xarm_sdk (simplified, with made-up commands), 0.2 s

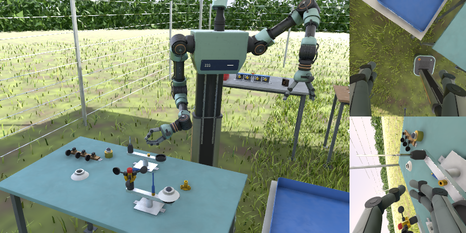R 306 -430 180, 13 -91 -38, -8 38 -92, 7, tips 0 -13 145, 12 11 147, -12 10 146. L 411 363 452, 0 0 -100, 0 -100 0, 126, tips 0 75 145, 12 -74 147, -12 -74 147. Base. Camera 1755 -443 885, -93 10 -36, 10 99 2
right.set_servo_cartesian([306.0, -430.3, 179.6, -112.6, -1.7, -171.4])
right.set_gripper_position(46)
right.move_thumb(0.0, -13.2, 145.4)
right.move_index(11.5, 11.1, 146.7)
right.move_middle(-11.5, 10.4, 146.3)
left.set_servo_cartesian([410.9, 363.1, 451.5, 180.0, 0.1, 0.0])
left.set_gripper_position(850)
left.move_thumb(0.0, 75.2, 145.4)
left.move_index(11.5, -74.1, 146.5)
left.move_middle(-11.5, -74.1, 146.5)
base.move(0.0, 0.0, 0.0)

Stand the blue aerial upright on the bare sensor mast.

right.set_servo_cartesian([312.4, -449.8, 164.2, -120.5, 9.4, -179.7])
right.set_gripper_position(180)
right.move_thumb(0.0, -22.1, 145.5)
right.move_index(11.5, 21.6, 146.1)
right.move_middle(-11.5, 21.3, 146.3)
left.set_servo_cartesian([411.1, 362.8, 451.5, 180.0, 0.1, 0.0])
